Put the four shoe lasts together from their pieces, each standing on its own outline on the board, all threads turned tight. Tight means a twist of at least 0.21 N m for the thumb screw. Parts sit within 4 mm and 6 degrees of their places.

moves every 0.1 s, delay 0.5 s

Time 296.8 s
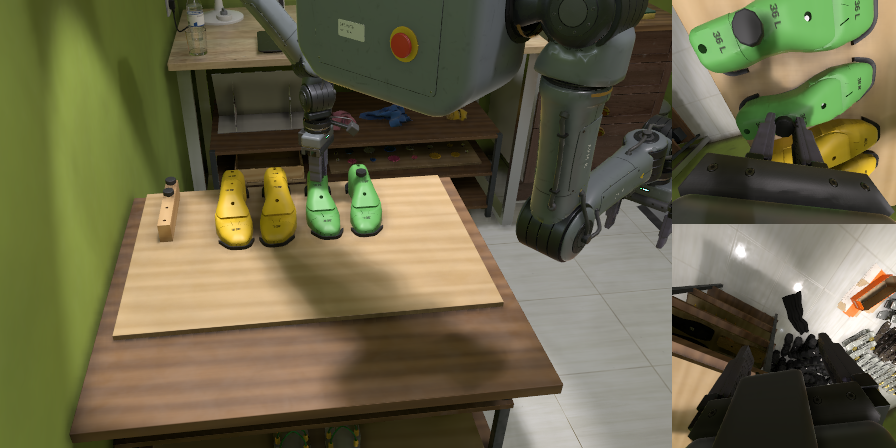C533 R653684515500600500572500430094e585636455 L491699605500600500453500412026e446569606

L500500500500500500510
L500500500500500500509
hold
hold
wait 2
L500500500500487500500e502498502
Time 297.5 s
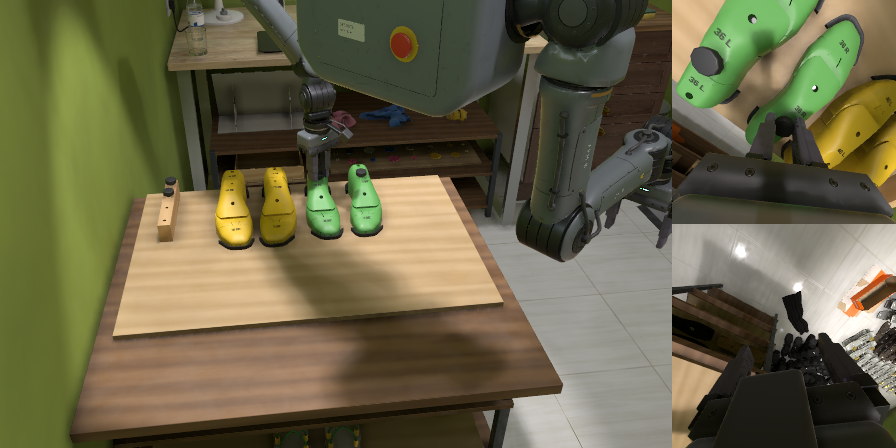C533 R653684515500600500572500430094e585636455 L491699605500600500423500436026e446569607

L500500500500465500500
L501499500500451500500
L499500500500446500500
L499500500500445500500
L500500500500445500500
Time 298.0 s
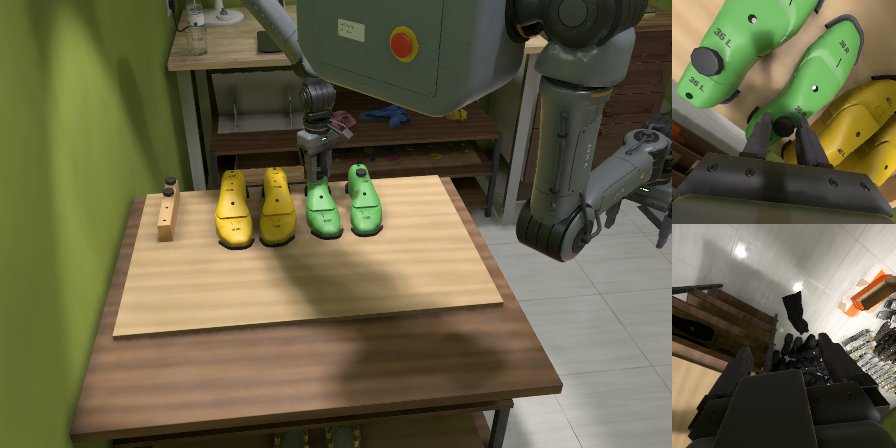C533 R653684515500600500572500430094e585636455 L491699605500600500429500430035e446568607

L500500500500446500500
L500500500500446500500
L500500500500445500500
L500500500500445500500
L500500500500445500500e501499501
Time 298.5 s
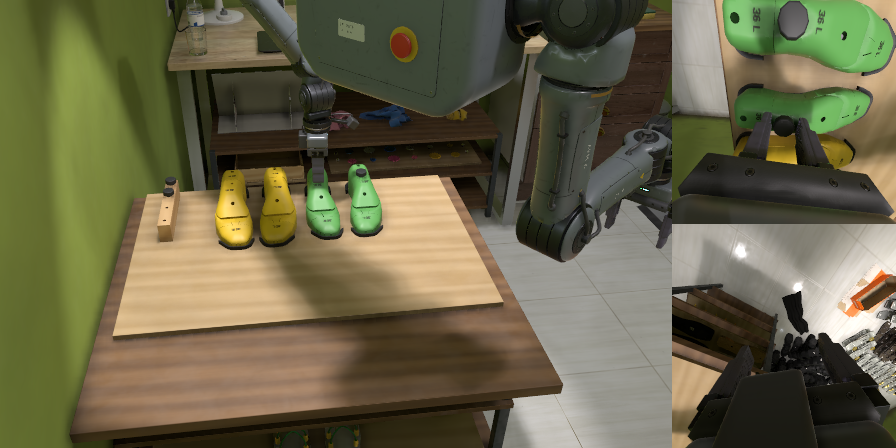C533 R653684515500600500572500430094e585637455 L491698605500600500521500402035e445569606

L501500500500446500500
L501500501500446500500
L499500500500446501500
L500500500500445501500
L501500500500445500500
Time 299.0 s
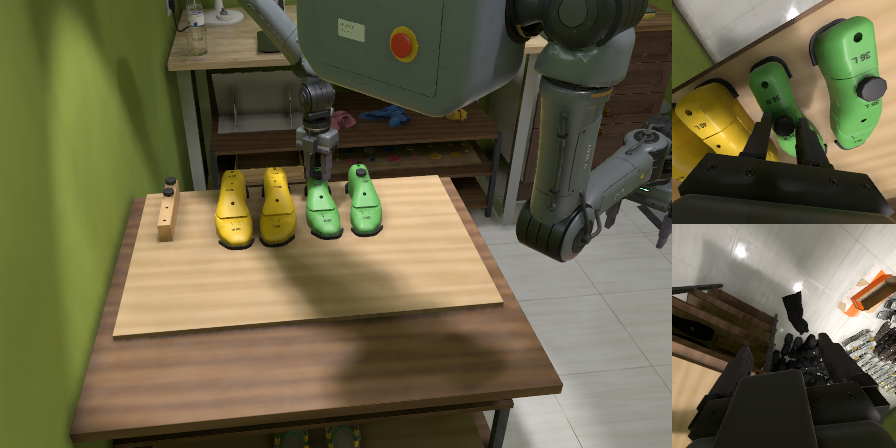C533 R653684515500600500572500430094e585637455 L491698605500600500591500459035e444569605

L500500500500446500500
L499500500500446500500
L500500500500445500500
L500500500500445500500
L500500500500445500500e501499501
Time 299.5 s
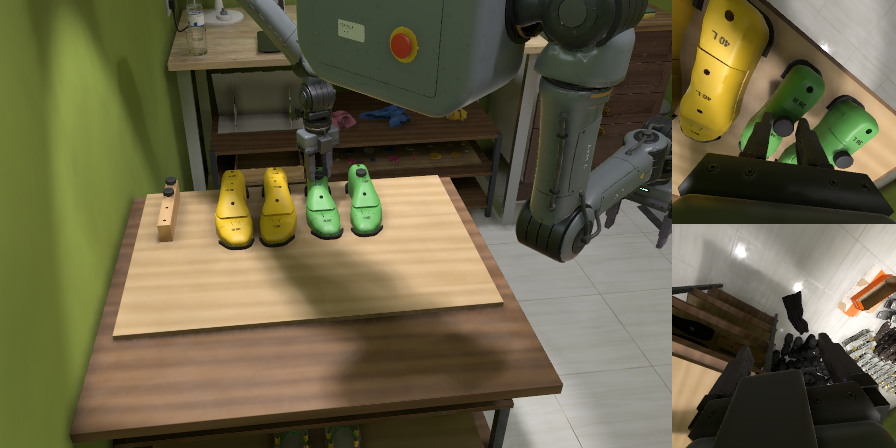C533 R653684515500600500572500430094e585637455 L492698605500600500582500558035e444570605

L500500500500445500500
L501500500500446500500
L500500499500446500500
L500500500500445500500
L499500500500445500500
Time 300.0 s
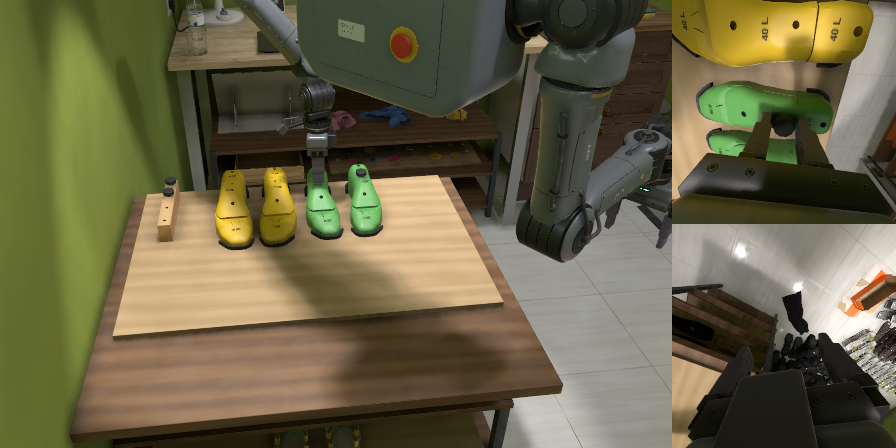C533 R653684515500600500572500430094e585637455 L491698605500600500491500600035e443570604

L500500500500446500500
L500500500500446500500
L500500500500458500500
L500500500500480500500
L500500500500495500500
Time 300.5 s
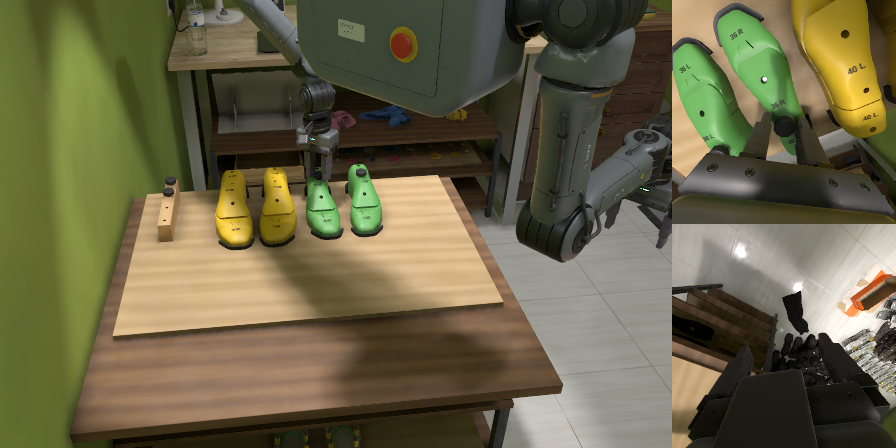C533 R653684515500600500572500430094e585637455 L491698605500600500410500543035e443571604

hold
hold
L500500500500500500465
hold
hold
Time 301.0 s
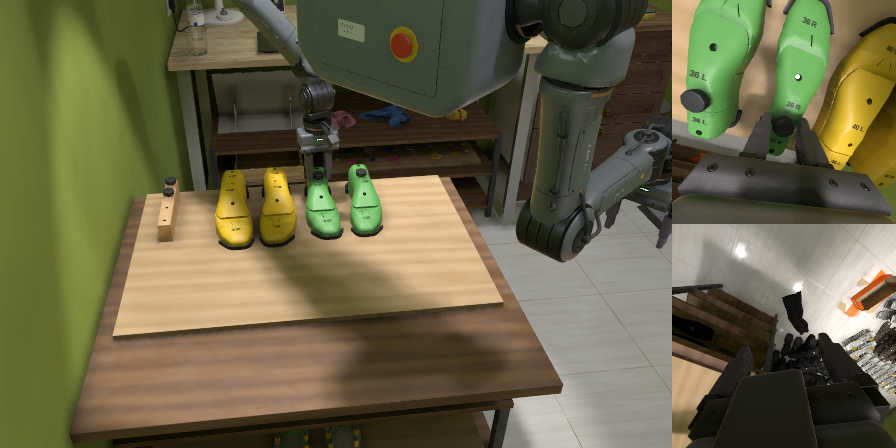C533 R653684515500600500572500430094e585637455 L491698605500600500403500475035e443571604

hold
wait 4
L500500500500513500500
L500500500500535500500
L500500500500549500500e503497503
L500500500499553500500
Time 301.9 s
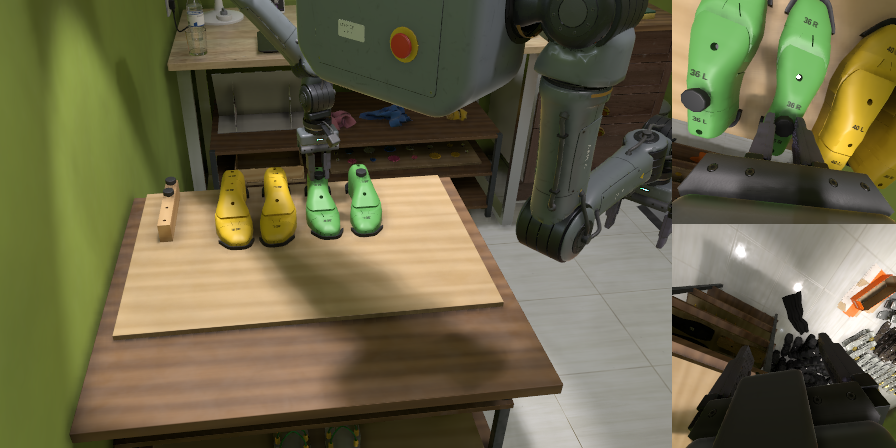C533 R653684515500600500572500430094e585637455 L491698605500600500403500475027e443571604

L500500500499555500500
L500500500500555500500
L500500500500554500500
L500500500500554500500
L500500500500555500500
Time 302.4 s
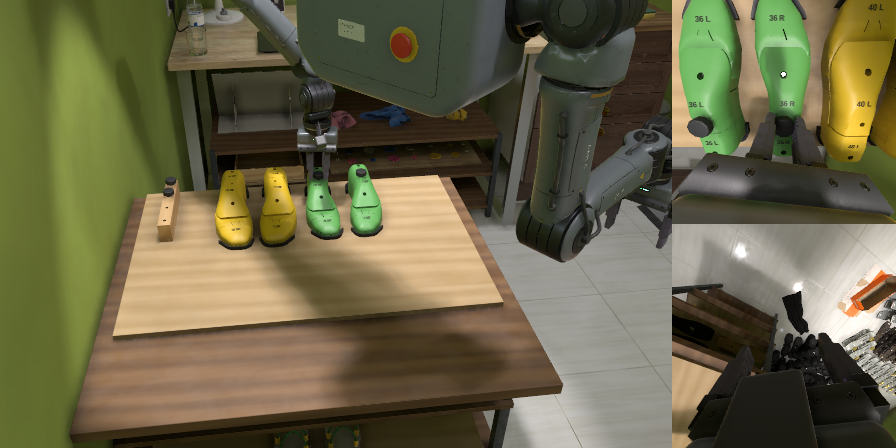C533 R653684515500600500572500430094e585637455 L491698605500600501402500519026e443571604

L500500500500555500500
L500500500500555500500
L500500500500555500500
L500500500500554500500e503497503
L500500500500554500500
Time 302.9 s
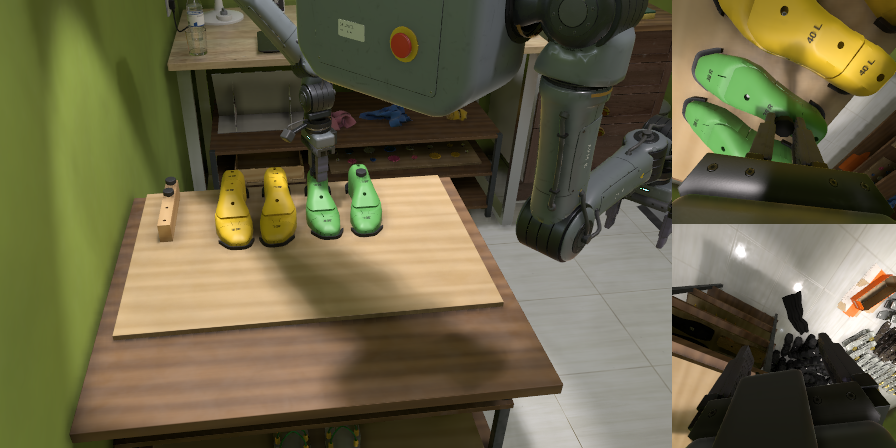C533 R653684515500600500572500430094e585636455 L491699605500600500467500594026e444570604

L500500500500555500500
L500500500500555500500
L500500500499554500500
L500500500500554500500
L500500500500555500500
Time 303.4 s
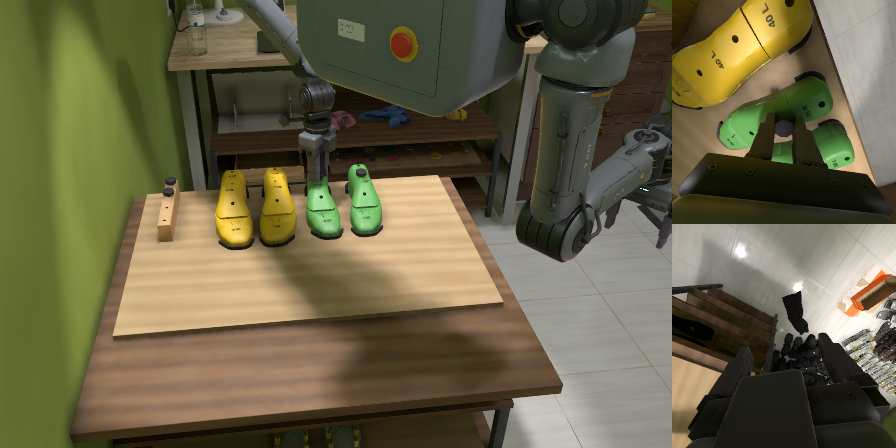C533 R653684515500600500572500430094e585636455 L491699605500600500565500576026e444570605

L500500500500555500500
L500500500500555500500
L500500500500554500500
L500500500500554500500e503497503
L500500500500555500500
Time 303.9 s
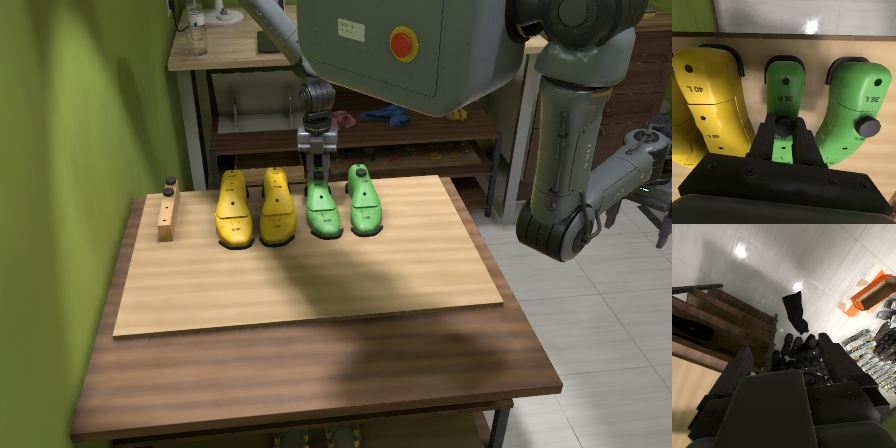C533 R653684515500600500572500430094e585636455 L491699605500600500596500473026e445569606

L500500500500555500500
L500500500500555500500
L500500500500554500500
L500500500500554500500
L500500500500542500500
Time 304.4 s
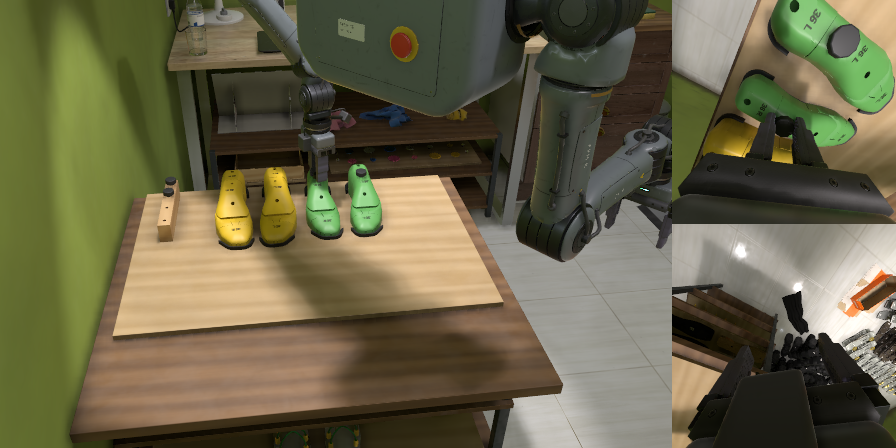C533 R653684515500600500572500430094e585636455 L491699605500600500525500403026e446569606

L500500500500520500500
hold
L500500500500501500500
hold
hold
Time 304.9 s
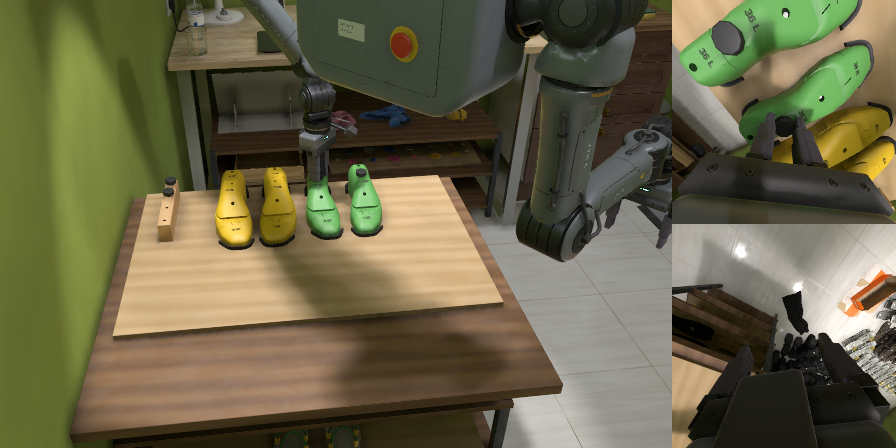C533 R653684515500600500572500430094e585636455 L491699605500600500431500427026e446568607

L500500500500500500510
L500500500500500500509
hold
hold
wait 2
L500498500500487500500
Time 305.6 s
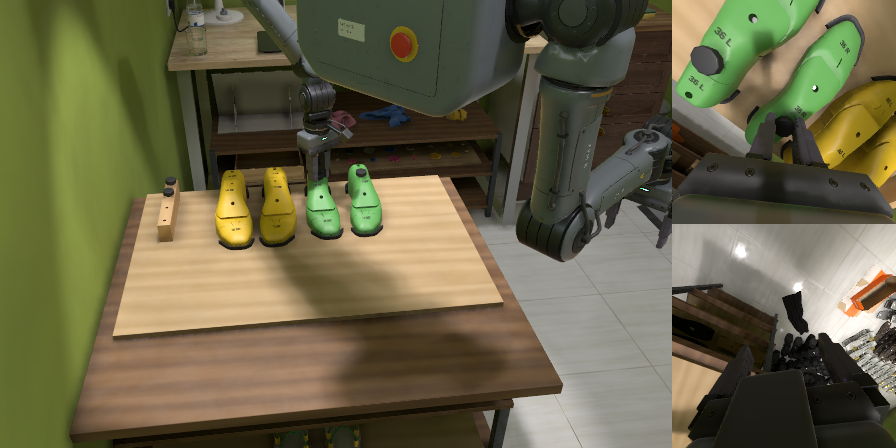C533 R653684515500600500572500430094e585636455 L491699605500600500424500435026e446568607

L500494500500464500500
L500491500500448500500
L500490500500443500500
L500493500500456500500
L500497500500479500500
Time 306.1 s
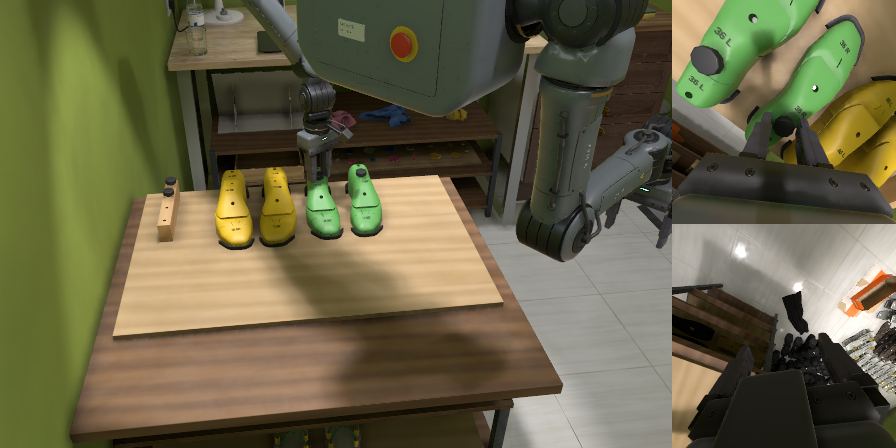C533 R653684515500600500572500430094e585636455 L491699605500600500426500433035e446568607

hold
hold
hold
L500500500500476500475e502498502
L500500500500452500500
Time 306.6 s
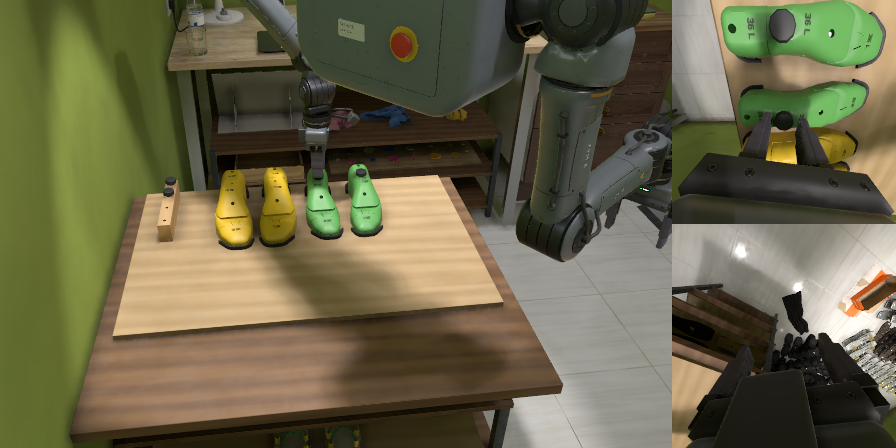C533 R653684515500600500572500430094e585636455 L491695605500600500496500400035e443567605

L501500501500444500500
L499500499500443500500
L500500500500443500500
L500500500500443500500
L500500500500443500500
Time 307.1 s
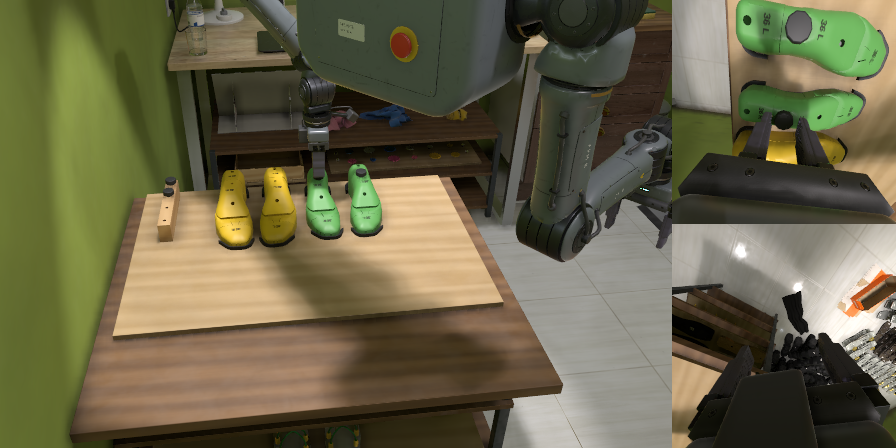C533 R653684515500600500572500430094e585636455 L491695605500600500516500401035e444566605

L500500500500443500500
L500500500500443500500
L500500500500447500500
L500500500500467500500
hold
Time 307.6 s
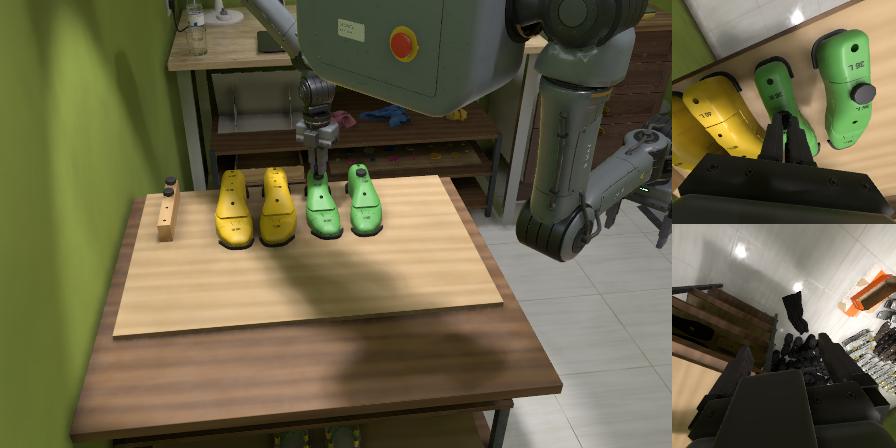C533 R653684515500600500572500430094e585636455 L491695605500600500595500467010e443567605

hold
L500500500500500500500
hold
hold
L500503500
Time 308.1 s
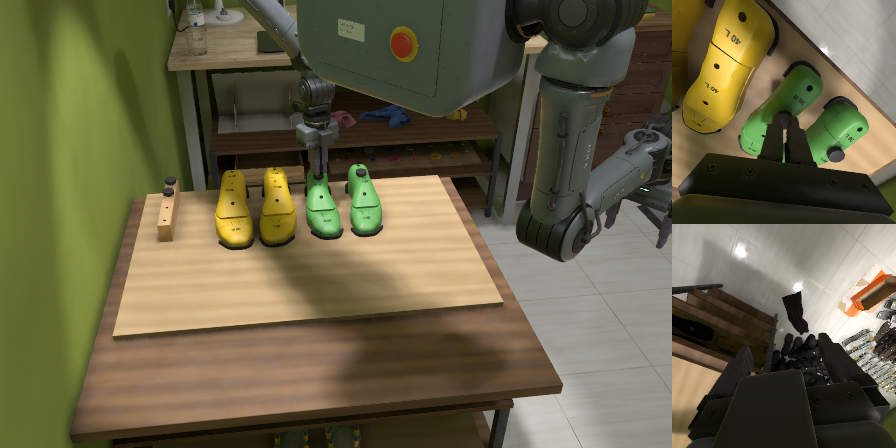C533 R653684515500600500572500430094e585636455 L491695605500600500582500557010e442567604

L500506500500504500500
L501505500500521500500e505500504
L501504500500539500500
L501504500500547500500
L501504500500549500500
L501504500500550500500
L501505500500550500500
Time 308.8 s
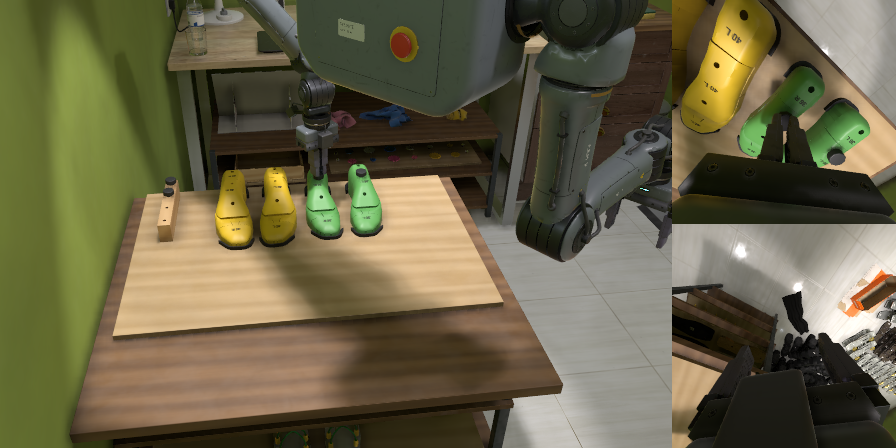C533 R652684515500600500572500430094e585636455 L491695605500600500589500546010e443567605

L501506500500550500500
L501508500500550500500
L501510500500550500500
L501511500500550500500
L501513499500549500500e508504505
